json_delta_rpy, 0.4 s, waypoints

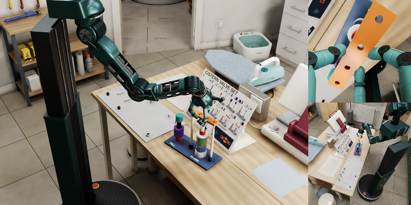R 589 -24 263, 4 6 -100, -60 -80 -7, 35, tips 0 -32 153, 20 11 150, -20 11 150. Base. Camera 620 -1556 1431, -14 80 -58, 99 16 -1

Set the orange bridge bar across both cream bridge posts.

{"arm": {"position": {"x": 0.8, "y": 0.1, "z": -2.6}, "rotation": {"roll": -0.1, "pitch": -0.2, "yaw": 0.2}, "grip": 0.14, "thumb": {"thumb_x": 0.0, "thumb_y": 16.3, "thumb_z": -5.5}, "index": {"index_x": -10.5, "index_y": -6.1, "index_z": -5.0}, "middle": {"middle_x": 9.6, "middle_y": -6.2, "middle_z": -4.6}}}
